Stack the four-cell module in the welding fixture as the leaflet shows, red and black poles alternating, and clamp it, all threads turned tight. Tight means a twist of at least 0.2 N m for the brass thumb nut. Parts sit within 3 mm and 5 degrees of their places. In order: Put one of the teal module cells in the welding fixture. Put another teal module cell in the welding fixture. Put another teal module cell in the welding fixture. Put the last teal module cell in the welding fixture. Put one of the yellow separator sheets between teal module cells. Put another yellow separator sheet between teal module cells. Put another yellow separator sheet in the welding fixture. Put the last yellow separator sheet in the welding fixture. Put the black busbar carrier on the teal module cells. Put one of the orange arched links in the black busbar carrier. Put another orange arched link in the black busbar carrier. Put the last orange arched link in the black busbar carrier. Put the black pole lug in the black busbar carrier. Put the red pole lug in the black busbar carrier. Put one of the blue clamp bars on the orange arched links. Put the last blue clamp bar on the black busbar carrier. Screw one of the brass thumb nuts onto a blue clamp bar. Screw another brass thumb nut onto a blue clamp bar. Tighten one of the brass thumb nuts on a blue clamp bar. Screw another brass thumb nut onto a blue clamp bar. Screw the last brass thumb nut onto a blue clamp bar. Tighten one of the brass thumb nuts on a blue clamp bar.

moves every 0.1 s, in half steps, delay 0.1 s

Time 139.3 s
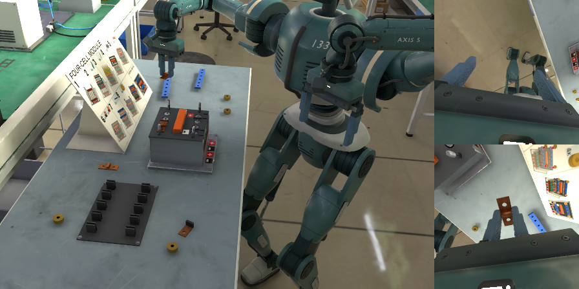C535 R470663586500600500407500538021e502615653 L568626450500600499436500577110e642569443

R508470379498472499500
R508476381500474500500e416490401
R508488387499476502500
R505514413499482502500
R503544450498490499500
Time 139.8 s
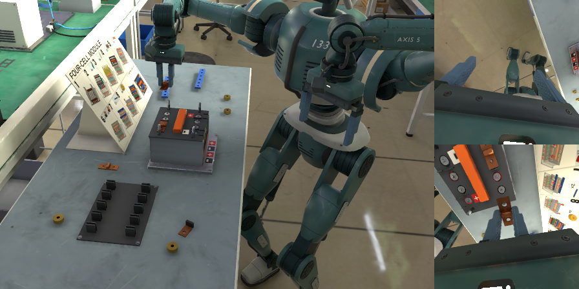C535 R472657554500600500401500515021e477614628 L568626450500600499436501577110e642569443

R500562482498496499500
R499568494
R500560500
R500544500
R500526500
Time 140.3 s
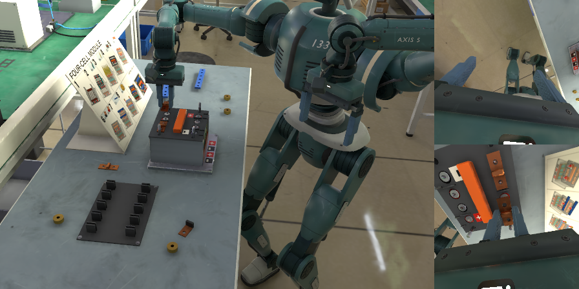C535 R472671547501600499400501510021e474618622 L568626450500600499436500577110e642569443

R500510500
hold
hold
hold
R500502500
R501504498502498501500
